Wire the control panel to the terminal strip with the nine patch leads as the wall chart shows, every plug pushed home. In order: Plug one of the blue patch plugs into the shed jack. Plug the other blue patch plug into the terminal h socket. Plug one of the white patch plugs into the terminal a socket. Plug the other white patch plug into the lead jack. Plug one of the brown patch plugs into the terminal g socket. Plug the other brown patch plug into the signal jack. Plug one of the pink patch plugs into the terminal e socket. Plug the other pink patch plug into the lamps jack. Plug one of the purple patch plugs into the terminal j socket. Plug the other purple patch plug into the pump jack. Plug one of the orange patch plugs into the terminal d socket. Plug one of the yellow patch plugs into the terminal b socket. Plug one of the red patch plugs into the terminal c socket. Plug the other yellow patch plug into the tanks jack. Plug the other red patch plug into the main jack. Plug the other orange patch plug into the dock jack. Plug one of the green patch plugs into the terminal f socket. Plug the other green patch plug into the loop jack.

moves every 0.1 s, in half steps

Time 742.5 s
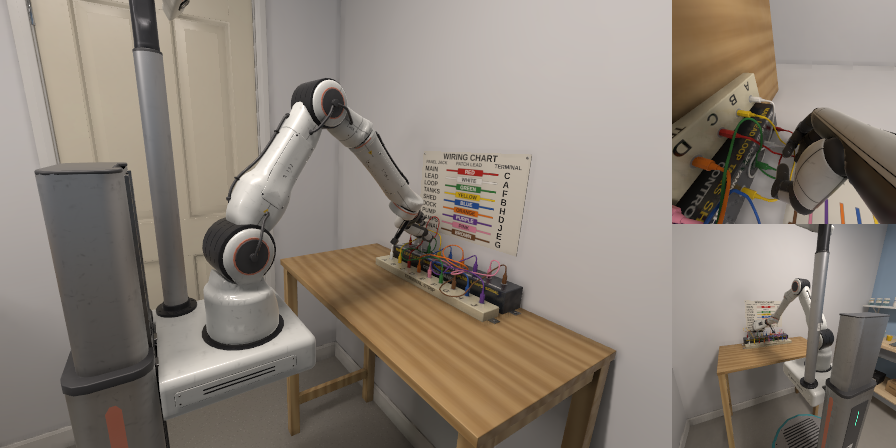C513 R583580539574559532460500592003t524549654i525586657m509562605r486557594l469555584e488475438

R473466484496500507500m500500501
R483480490
R494494494
hold
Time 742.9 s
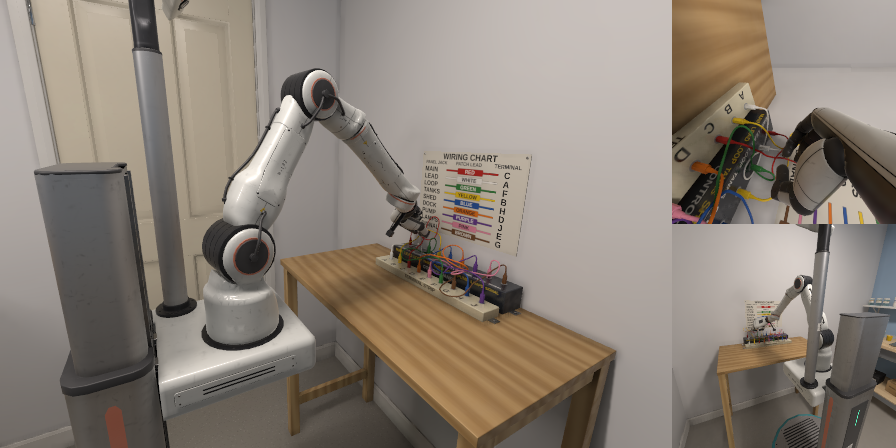C513 R579576537572562531460500592004t524548654i525586657m509562605r486557594l469555585e484471435

hold
R499496497
hold
Rt506502502i499504502m500500501
Rt534518502i497527511m499501521r500499507l501500502
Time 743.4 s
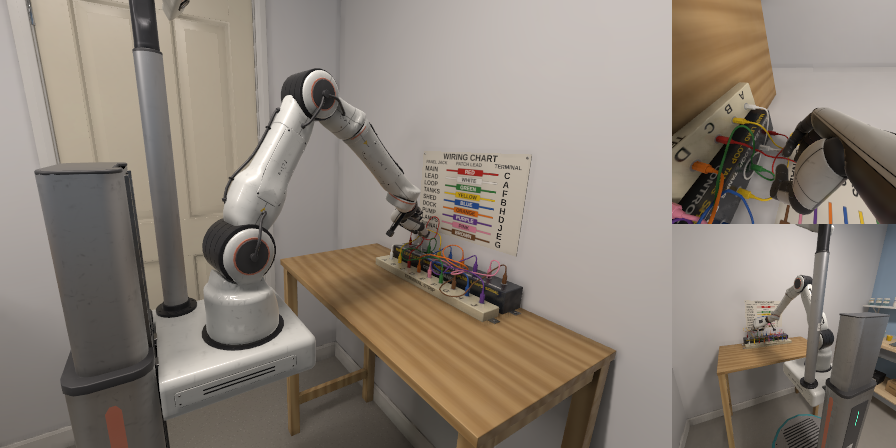C513 R580575537572562531460500592004t529549656i525589659m509561607r486557594l469555585e484471435

Rt558541491i498574507m497543565r498513549l500500519
Rt558562472i509596487m496618560r492573575l488532557
Rt529570457i510574475m499641515r490636540l475592551
Rt491561458i512534480m501599476r493621496l473607515
